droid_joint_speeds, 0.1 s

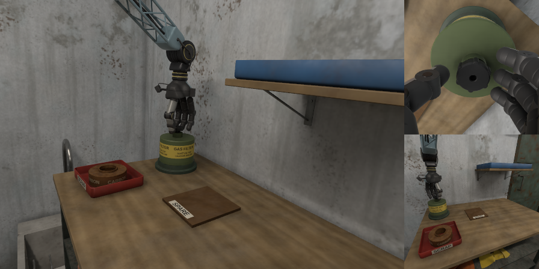R joints -16 55 -3 68 3 57 -18, 878 202 169, -1 0 -100, 87 49 -1, 58, tips 0 -41 176, 30 39 178, 0 40 178, -30 40 178. Torso joints 592. Camera 360 -614 379, 60 76 -24, 79 -61 6

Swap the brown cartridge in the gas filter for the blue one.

[0.23, 0.00, 0.40, 0.01, -0.38, -0.01, -1.55, 0.62, 0.000, 0.000, 0.000, 0.000, 0.000, 0.000, 0.000, 0.000, 0.000, 0.000, 0.000, 0.000, 0.003]
